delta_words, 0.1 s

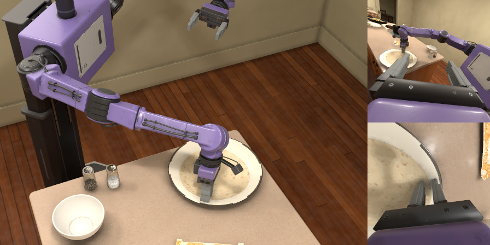R 72 1283 1038, -7 97 -22, -30 -23 -93, 22. L 72 1029 1560, -40 7 -91, -91 -12 39, 94. Camera 1311, 0 69 73, 100 0 0

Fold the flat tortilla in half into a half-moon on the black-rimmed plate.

R right 1 down 2 away 3 tipaway 3 tipright 1 L right 0
